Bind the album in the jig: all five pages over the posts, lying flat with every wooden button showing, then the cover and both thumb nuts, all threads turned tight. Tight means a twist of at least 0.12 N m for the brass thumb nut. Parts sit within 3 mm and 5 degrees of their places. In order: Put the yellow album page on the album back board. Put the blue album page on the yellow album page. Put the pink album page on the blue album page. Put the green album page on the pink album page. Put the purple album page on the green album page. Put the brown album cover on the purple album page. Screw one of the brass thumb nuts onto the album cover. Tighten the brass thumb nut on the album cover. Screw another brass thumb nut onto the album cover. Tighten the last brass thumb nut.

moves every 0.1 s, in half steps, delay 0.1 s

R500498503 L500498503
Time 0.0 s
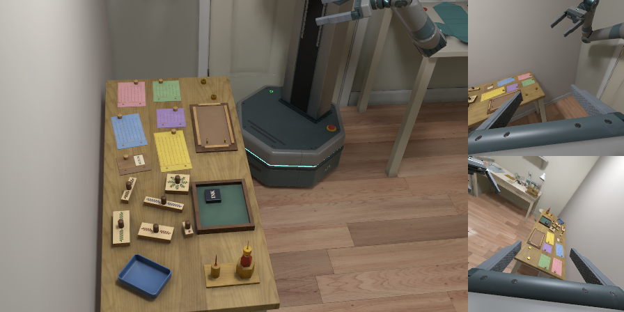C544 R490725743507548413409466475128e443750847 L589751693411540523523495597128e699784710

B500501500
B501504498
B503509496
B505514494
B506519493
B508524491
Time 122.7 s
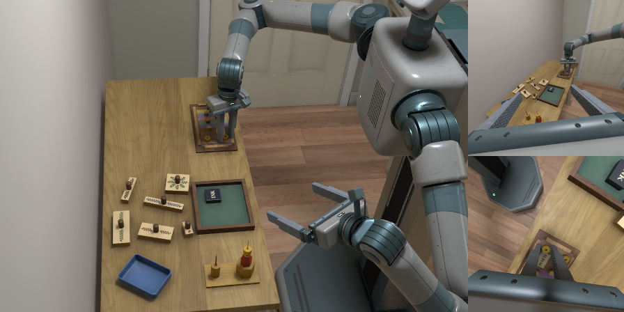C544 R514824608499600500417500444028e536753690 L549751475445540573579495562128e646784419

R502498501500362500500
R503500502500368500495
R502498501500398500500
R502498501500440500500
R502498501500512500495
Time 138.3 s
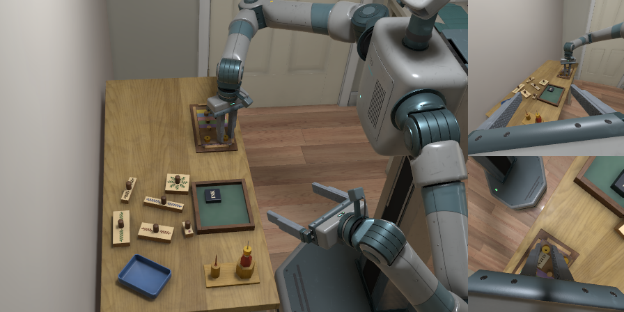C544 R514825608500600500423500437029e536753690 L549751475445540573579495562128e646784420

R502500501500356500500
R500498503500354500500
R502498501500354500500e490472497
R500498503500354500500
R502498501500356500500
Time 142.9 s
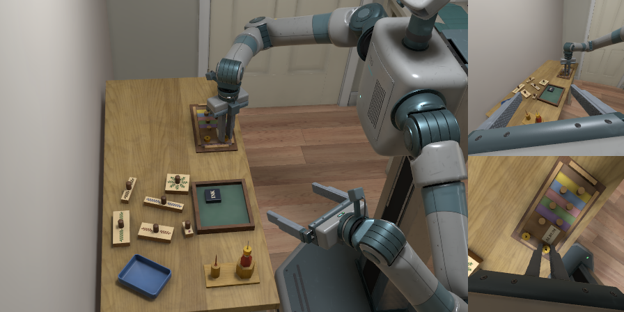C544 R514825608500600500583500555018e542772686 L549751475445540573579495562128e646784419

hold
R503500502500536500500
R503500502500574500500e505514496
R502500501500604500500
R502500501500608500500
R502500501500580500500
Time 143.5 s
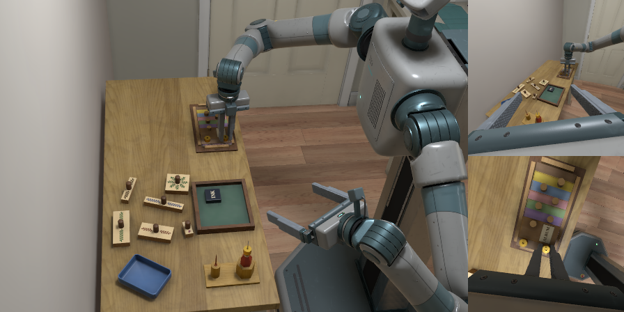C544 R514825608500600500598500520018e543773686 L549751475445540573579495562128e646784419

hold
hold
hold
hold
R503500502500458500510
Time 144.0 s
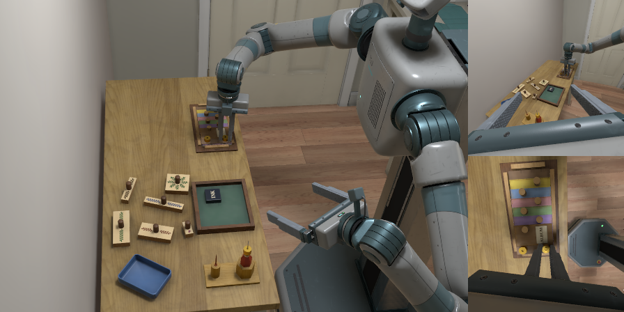C544 R514825608500600501600500493019e544776685 L549751475445540573579495562128e646784419

R503500502500414500500
R502498501500380500500
R500496500500368500500
R500498500500366500500
R502498501498364499500
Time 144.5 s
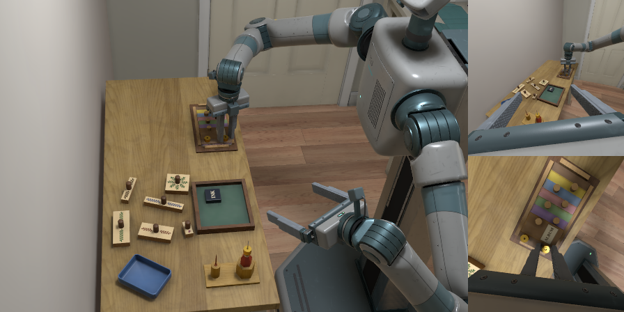C544 R514825608500600501583500555029e542772686 L549751475445540573579495562128e646784419

R502498504498364499500e489464512
R500498503500364500500
R500498503499366502500
R503498500500370500495
R502498501500398500500
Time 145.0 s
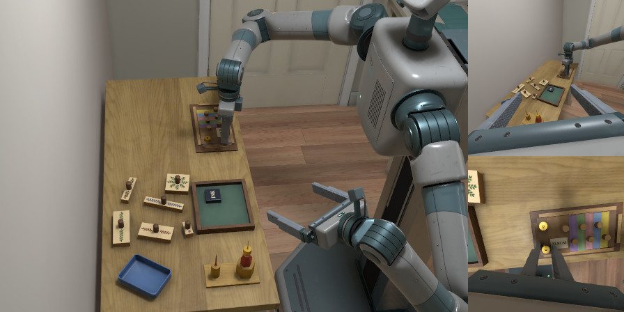C544 R514825608500600500502500600029e540765688 L549751475445540573579495562128e646784419

R502498501500438500495
R500498503500502500495
R502500501498558499495
R502500501500596500495
R502500501500612500500e506520495
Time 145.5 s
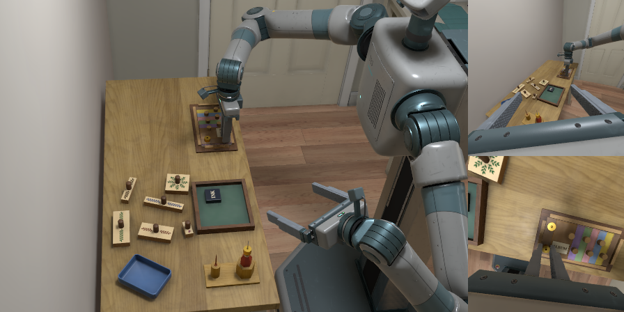C544 R514825608500600500485500599019e539764688 L549751475445540573579495562128e646784419

R502500501500616500500
R502500501499612502500
R503500502500580500500
hold
R503500502500516500500
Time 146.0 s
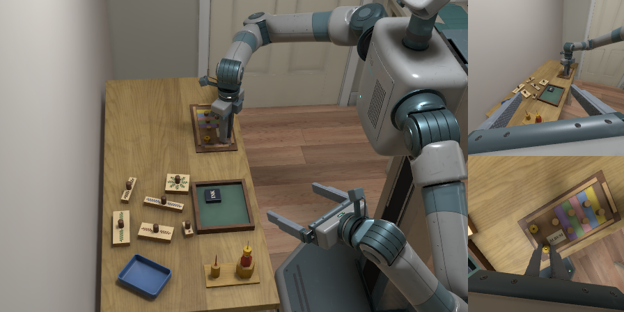C544 R514825608500600500554500584019e541768687 L549751475445540573579495562128e646784419

hold
hold
R500500503
R500500503500520500500
R500500503500554500500
R502500501500588500500
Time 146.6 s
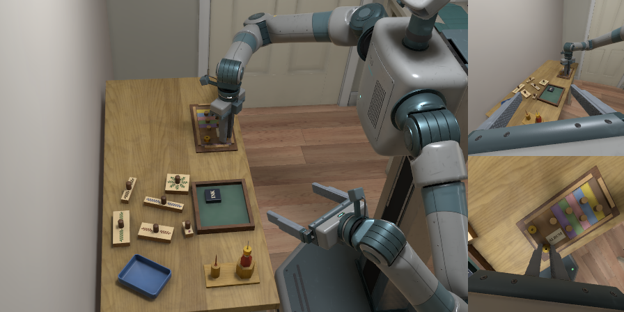C544 R514825608500600500559500581019e541769687 L549751475445540573579495562128e646784420

R503500502500606500500
R503498502500594500500
R503498502500562500500
hold
hold
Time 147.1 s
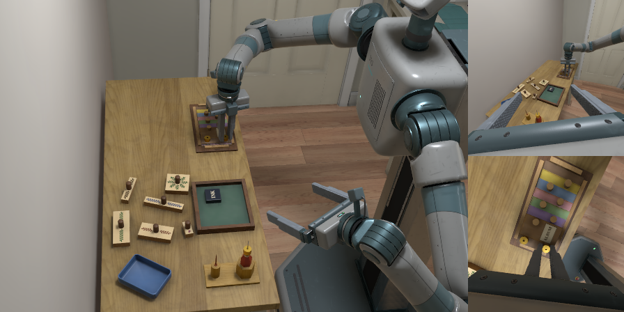C544 R514825608500600500594500533019e543773686 L549751475445540573579495562128e646784420

R502498501500502500505
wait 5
R500500503
hold
hold
R502500504500500500515
hold
hold
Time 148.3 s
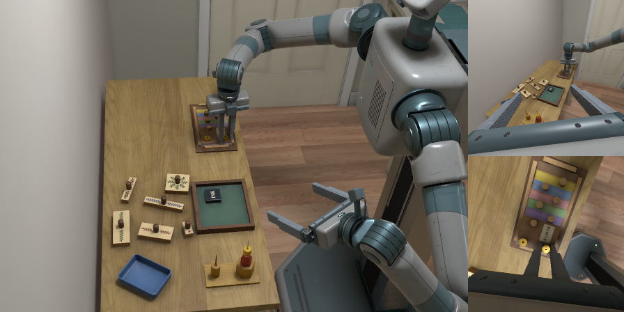C544 R514825608500600500596500530033e543774686 L549751475445540573579495562128e646784419

hold
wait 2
R502484501
R502466501e486476502
R506434499e472446507
R514412498e462416512
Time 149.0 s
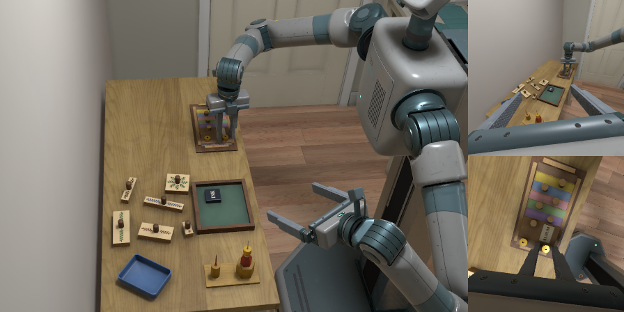C544 R514823608500600500596500530033e543773686 L549751475445540573579495562128e646784419

R537400490e456396513
R563402484e460400508
R584416480e466420500
R591430480e470430493
R577448482e475450489
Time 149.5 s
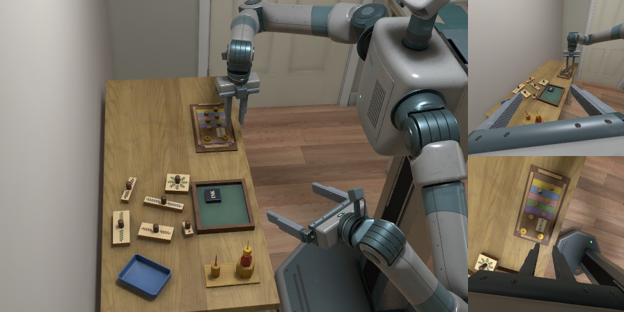C544 R522805606499600500595501530033e535754688 L549751475445540573579495562128e646784420

R559462486e481466489
R536480492
hold
hold
R502498501
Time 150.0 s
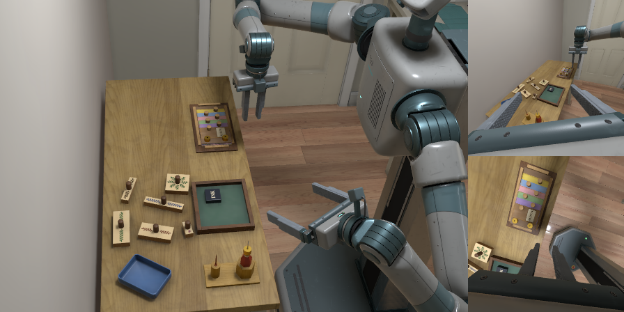C544 R533797603500600500595500530033e531748686 L549751475445540573579495562128e646784419

R502498501
hold
hold
hold
hold
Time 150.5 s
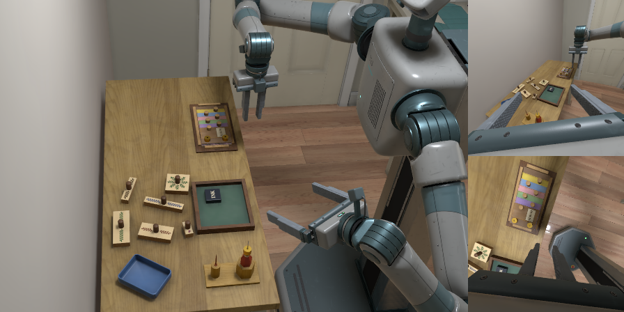C544 R533797603500600500595500530033e531748686 L549751475445540573579495562128e646784419

hold
hold
hold
hold
hold
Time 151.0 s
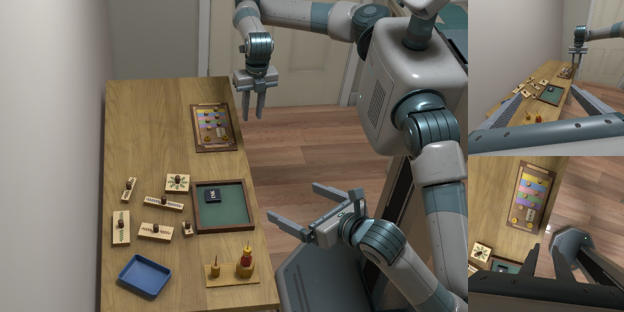C544 R533797603500600500595500530033e531748686 L549751475445540573579495562128e646784419

done
